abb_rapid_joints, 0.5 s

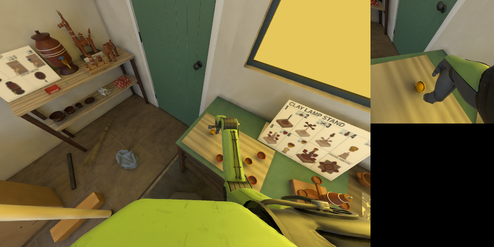R joints 12 3 93 -68 5, 557 -186 909, 1 -1 -100, 100 -8 1, 37, tips 15 11 124, 14 82 125, 7 43 74, -10 40 66. Torso joints 841. Base. Camera 121 2 1585, 56 2 -83, 3 -100 0
MoveAbsJ [11.9,3.5,93.0,-67.6,4.7], vmax, fine, tool0;
g_MoveTo 36.8;
Set_thumb [14.8,10.7,124.4];
Set_index [14.4,81.6,125.0];
Set_middle [6.5,43.4,73.9];
Set_ring [-10.1,40.1,65.6];
Set_torso [841.3];
Set_base [0.0,0.0,0.0];

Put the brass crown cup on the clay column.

MoveAbsJ [11.5,2.0,85.7,-60.0,3.2], vmax, fine, tool0;
g_MoveTo 33.5;
Set_thumb [15.9,12.4,124.3];
Set_index [14.7,79.0,125.0];
Set_middle [6.5,43.4,74.5];
Set_ring [-10.0,40.1,66.6];
